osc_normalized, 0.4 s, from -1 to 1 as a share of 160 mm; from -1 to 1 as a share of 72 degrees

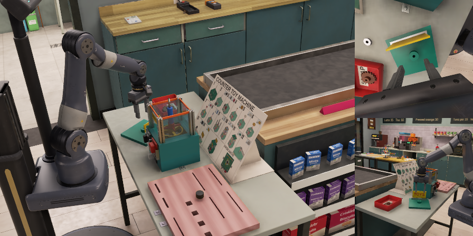R 349 286 893, 0 0 -100, -72 -70 0, 52. Base. Camera 376 -1390 1805, 7 87 -50, 99 -12 -7

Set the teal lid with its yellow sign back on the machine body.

[0.000, 0.000, -0.079, 0.000, 0.000, 0.000, 0.05, 0.000, 0.000, 0.000]
